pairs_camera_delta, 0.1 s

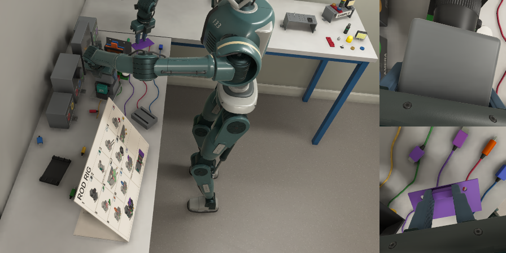R -241 -425 1769, -23 55 80, 74 -44 51, 28. L -374 -229 1595, 1 22 98, 97 23 -6, 82. Base. Camera 1226, 10 -63 -77

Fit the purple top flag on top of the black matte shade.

R: position x=-5 y=-21 z=-28 rotation rx=+1.2 ry=-11.1 rz=-12.8 grip=-11 | L: position x=+1 y=+5 z=+12 rotation rx=-0.1 ry=+0.1 rz=+0.0 grip=-13 | base forward=+0 left=+0 turn_left=+0.0
